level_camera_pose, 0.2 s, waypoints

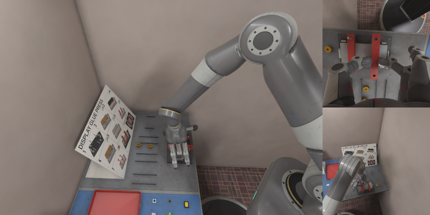R 123 732 457, 26 97 -1, -3 0 -100, 14, tips 0 -23 159, 30 95 176, 0 15 160, -30 109 170. Base. Camera 810, 2 70 72, 100 -3 0
R531683364526597499497500400014t500500500i500500500m500500500r500500500 B500500500

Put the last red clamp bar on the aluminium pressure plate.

R531686364526597499497500400000t500505497m500492496 B499500500
